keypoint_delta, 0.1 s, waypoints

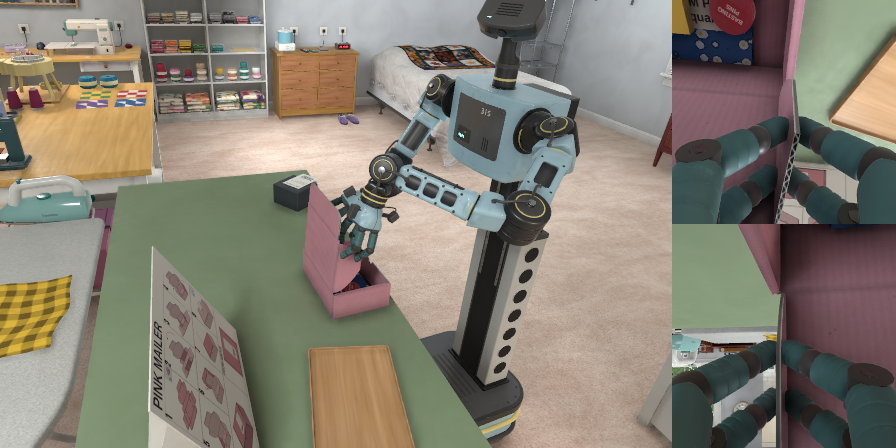R -12 643 1145, -84 48 -25, 28 -1 -96, 0, tips 18 -9 129, 19 4 129, -19 6 129, -19 -7 130. L 55 612 948, -33 93 -17, 46 0 -89, 0, tips 18 10 129, 19 -3 129, -19 -10 129, -19 3 129. Base. Camera 1655, 2 49 87, 100 -4 0

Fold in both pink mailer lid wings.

R538552504474432502473431501t500523486i500467473m500469477r500537470 L558536529446463471441461478t500476485i500533473m500533477r500467472 B500499500
